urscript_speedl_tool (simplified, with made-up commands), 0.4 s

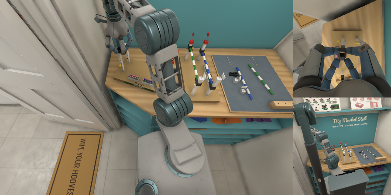R -135 466 566, 0 100 0, 92 0 40, 32, tips 0 -27 157, 28 0 157, 0 25 157, -24 0 156. Base. Camera 673, 0 87 50, 100 0 0

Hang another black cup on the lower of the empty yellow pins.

speedl(in_tool([0.010, -0.004, 0.008, 0.00, 0.00, -0.02]), a=5)
rq_move(228)
set_thumb([0.000, 0.000, 0.000])
set_index([0.000, 0.000, 0.000])
set_middle([0.000, 0.000, 0.000])
set_ring([0.000, 0.000, 0.000])
set_base([0.000, 0.000, 0.000])
